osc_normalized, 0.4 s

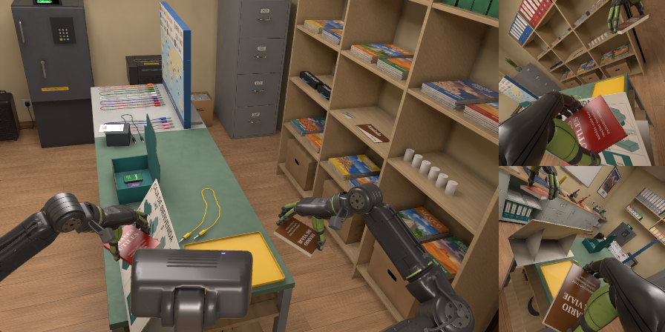R 460 -283 1184, 12 13 -98, 64 75 18, 96, tips 15 -17 120, 21 108 123, 4 108 124, -13 108 121, -28 102 104. L 439 151 1179, 14 -14 -98, -73 65 -20, 80, tips 16 0 125, 21 -95 126, 4 -95 125, -12 -95 122, -28 -93 108. Base. Camera -358 -9 1899, 84 -13 -52, -10 -99 7

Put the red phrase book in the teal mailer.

[0.005, 0.001, -0.001, 0.000, 0.000, 0.000, -0.99, 0.004, -0.008, 0.000, 0.007, 0.005, -0.007, 0.000, 0.000, 0.000, 0.000, 0.000, 0.000, 0.000, 0.000, 0.000, 0.005, 0.001, -0.002, 0.000, 0.000, 0.000, -0.36, 0.000, 0.000, 0.000, 0.000, 0.000, 0.000, 0.000, 0.000, 0.000, 0.000, 0.000, 0.000, 0.000, 0.000, 0.000, -0.009, 0.780, -0.282]
